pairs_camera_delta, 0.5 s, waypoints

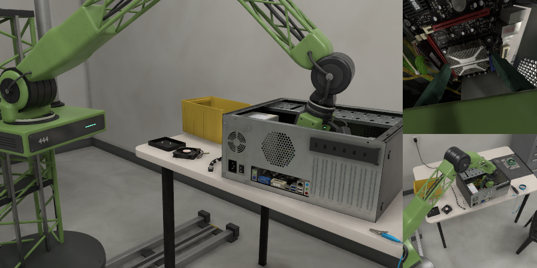R 251 75 953, -20 89 42, -64 21 -74, 89. Base. Camera 383, 0 -96 -27

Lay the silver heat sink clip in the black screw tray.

position x=+0 y=-169 z=-46 rotation rx=-0.1 ry=+0.0 rz=+0.0 grip=-9 | base forward=+0 left=+0 turn_left=+0.0
